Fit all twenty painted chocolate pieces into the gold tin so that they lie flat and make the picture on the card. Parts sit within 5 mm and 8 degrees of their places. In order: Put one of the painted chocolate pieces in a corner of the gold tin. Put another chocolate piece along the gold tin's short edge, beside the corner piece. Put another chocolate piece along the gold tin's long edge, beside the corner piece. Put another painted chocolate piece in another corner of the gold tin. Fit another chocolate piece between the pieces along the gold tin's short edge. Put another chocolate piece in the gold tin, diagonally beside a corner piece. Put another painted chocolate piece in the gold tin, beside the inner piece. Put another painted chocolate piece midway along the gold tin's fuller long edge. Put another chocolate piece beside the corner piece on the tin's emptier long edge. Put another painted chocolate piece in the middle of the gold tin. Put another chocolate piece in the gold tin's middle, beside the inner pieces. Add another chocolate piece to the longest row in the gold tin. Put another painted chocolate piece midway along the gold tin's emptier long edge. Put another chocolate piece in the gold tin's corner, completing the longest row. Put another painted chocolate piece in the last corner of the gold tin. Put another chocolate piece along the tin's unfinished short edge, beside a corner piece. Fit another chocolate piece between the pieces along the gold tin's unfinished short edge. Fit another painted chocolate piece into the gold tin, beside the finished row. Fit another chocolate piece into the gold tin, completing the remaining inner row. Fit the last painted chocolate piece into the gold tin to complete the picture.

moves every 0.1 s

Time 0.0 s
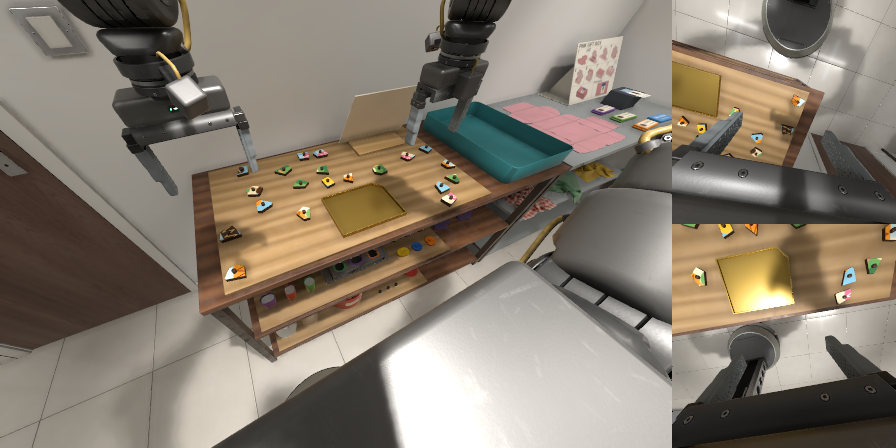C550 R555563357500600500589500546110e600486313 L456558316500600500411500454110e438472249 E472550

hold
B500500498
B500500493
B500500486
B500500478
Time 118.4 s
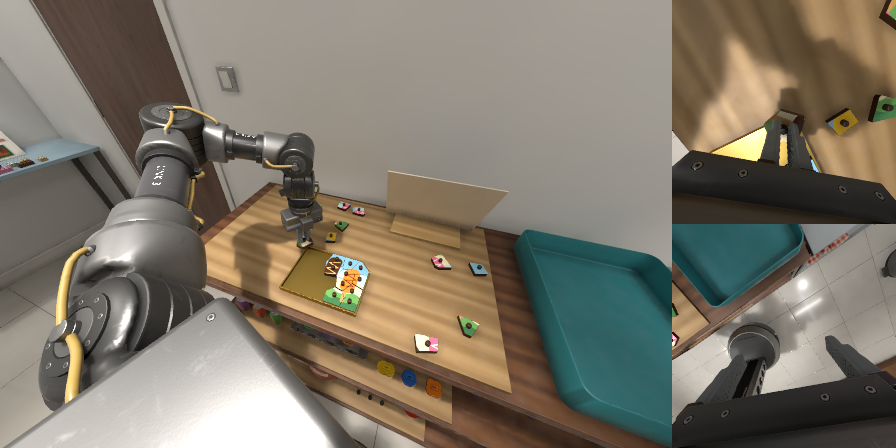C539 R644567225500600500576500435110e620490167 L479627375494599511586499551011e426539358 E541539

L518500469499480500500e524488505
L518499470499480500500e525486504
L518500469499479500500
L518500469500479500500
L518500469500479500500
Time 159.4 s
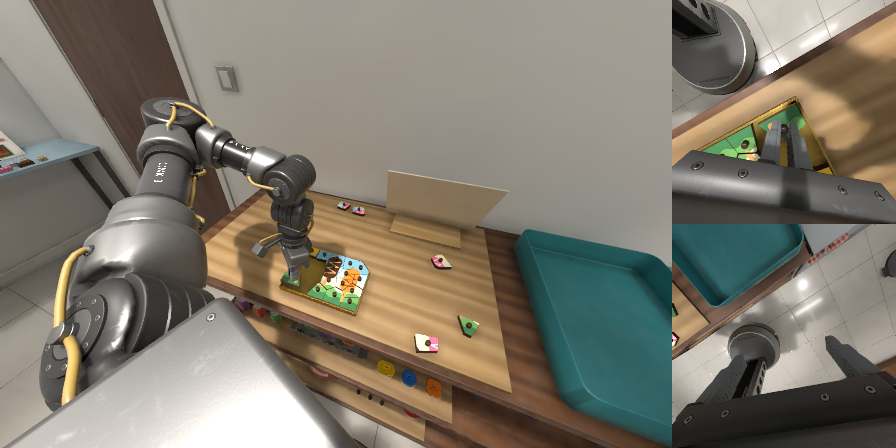C539 R644567225500600500576500435110e620490167 L474629342489599495455500589010e428537358 E541539

L500510501
L499512501e503504502
L499511500
L499509499
L499507498
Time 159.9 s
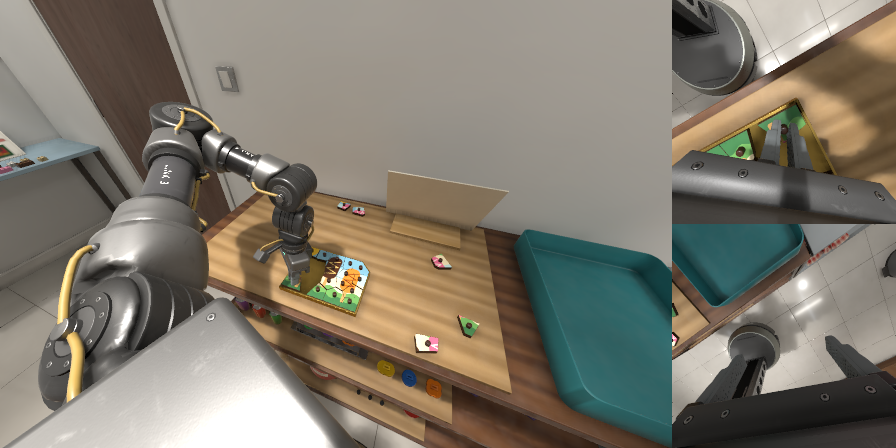C539 R644567225500600500576500435110e620490167 L473635343489599495455500589010e429540359 E541539

L499505498
L499503498499500500500
hold
hold
L499500499500500500514
hold
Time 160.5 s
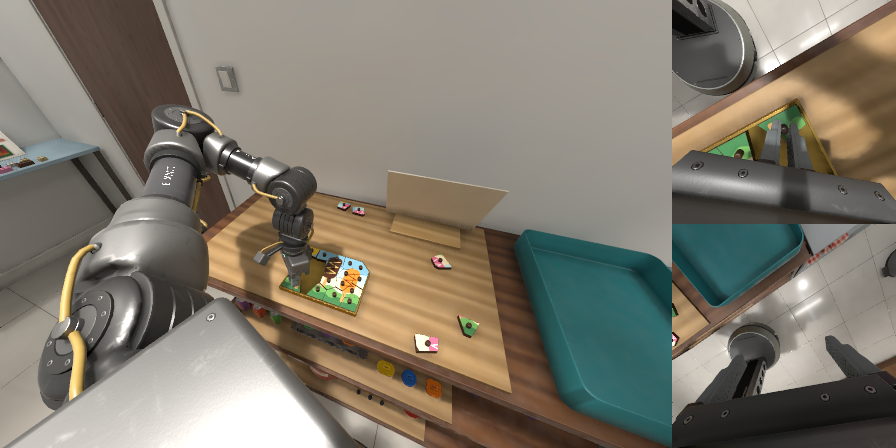C539 R644567225500600500576500435110e620490167 L473636342489599495455500589010e429541359 E541539

hold
hold
hold
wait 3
L501500500
hold
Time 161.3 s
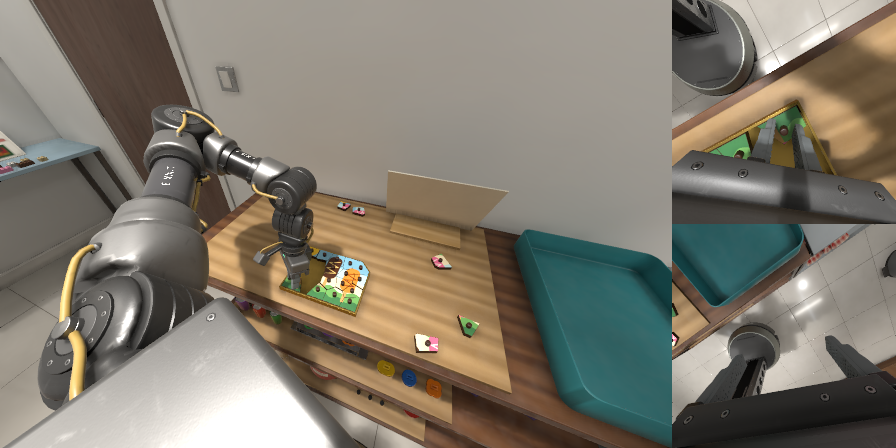C539 R644567225500600500576500435110e620490167 L473636342489599494455500589024e429541360 E541539

hold
hold
L500491500500503499500
L502483500501506498500
L513481503501508497500
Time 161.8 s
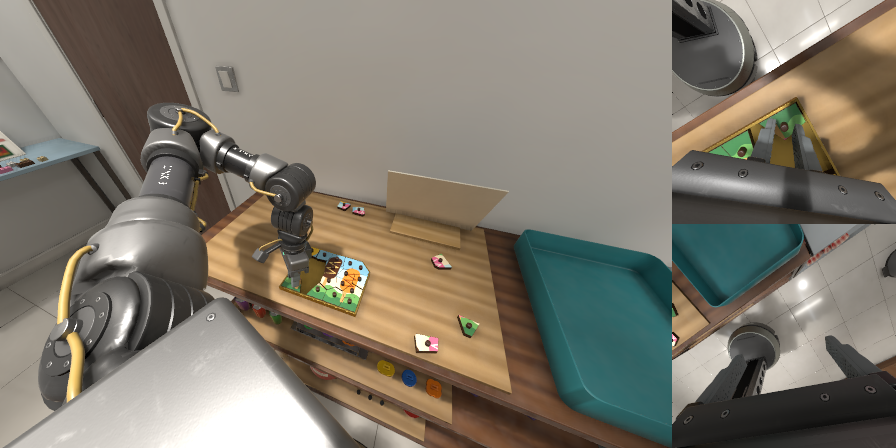C539 R644567225500600500576500435110e620490167 L474633342490599495459500591024e427539359 E541539

L527486505501508497500
L543491508501508497500
L553496510501508498500e549487509
L558499511501508498500e553489508
L560499512501509497500e555492504
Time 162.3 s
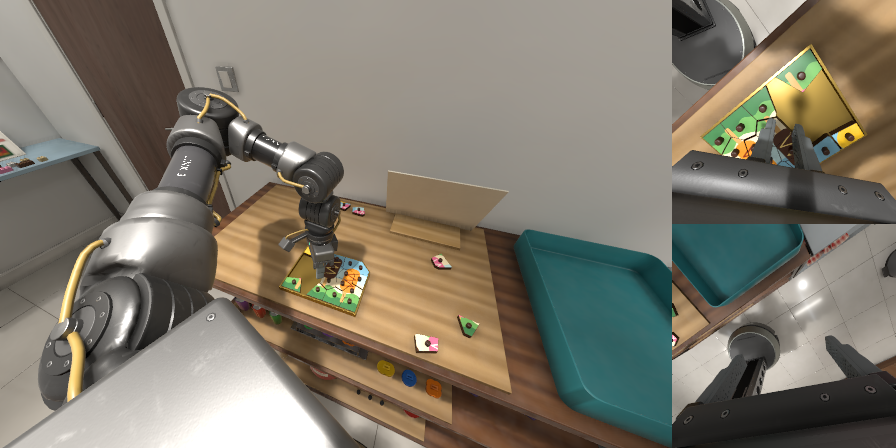C539 R644567225500600500576500435110e620490167 L494629346494600498472500596024e445534362 E541539

L560499511501509496500e550496502
L559500511501508496500e547498500
L559500511501508496500e546500498
L560500512501508496500e548501495
L560500512501508497500e548502493
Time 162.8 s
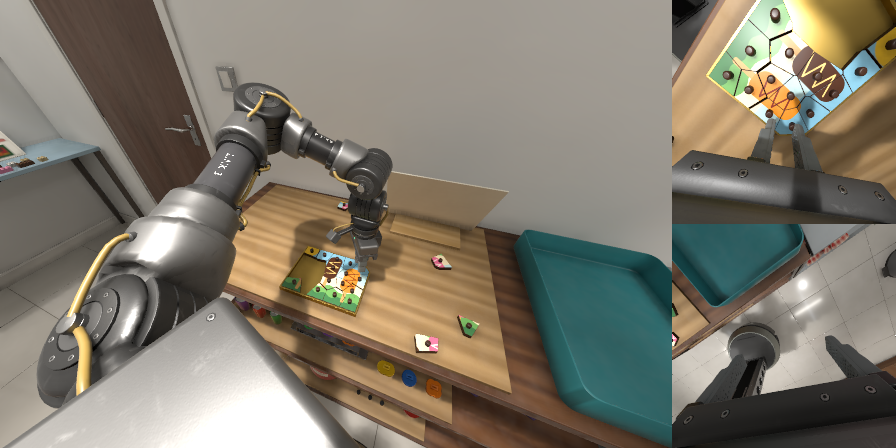C539 R644567225500600500576500435110e620491167 L524629352499600500486500599024e470533361 E541539

L559500511500508497500e547503491
L559500511500509496500e545503489
L559500512501509496500
L559500512501508496500
L559500511500508496500
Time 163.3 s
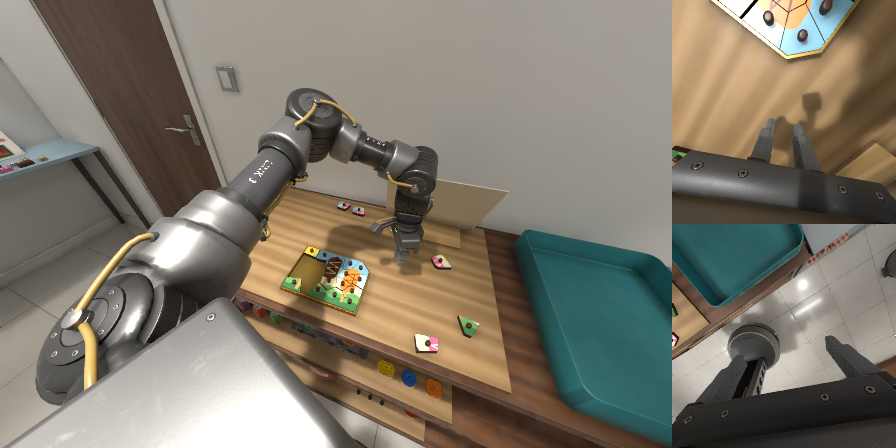C539 R644567225500600500576500435110e620491167 L553629357504600500501500600024e494535355 E541539

L559500511500508496500
L558500511500508496500
L552501510501508497500
L544503509501508497500
L534503507500508497500
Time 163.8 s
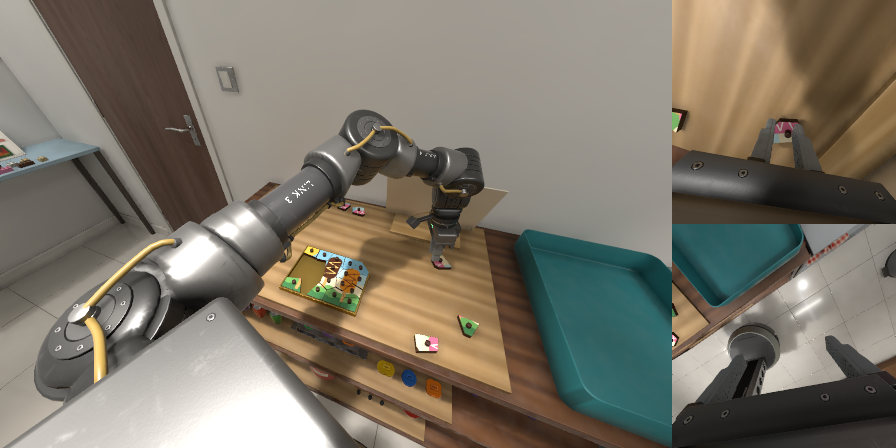C539 R644567225500600500576500435110e620491167 L580630362509600498515501599024e517541343 E541539

L523503506500506497500
L512503504
L504505502
hold
hold
